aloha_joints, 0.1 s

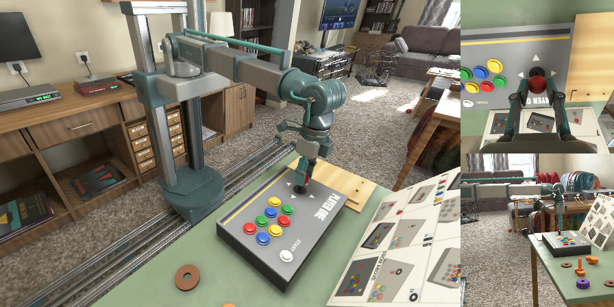R joints 14 90 169 169 0 -90 167, 826 -189 112, 0 0 -100, 2 100 0, 33. Torso joints 648. Base. Camera 1004 -672 513, -57 60 -57, 72 69 1
[0.240, 1.572, 0.169, 0.169, 0.004, -1.571, 2.917, 0.35, 0.648, 0.000, 0.000, 0.000]

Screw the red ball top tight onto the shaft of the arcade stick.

[0.241, 1.570, 0.169, 0.169, 0.004, -1.569, 2.916, 0.45, 0.648, 0.000, 0.000, 0.000]
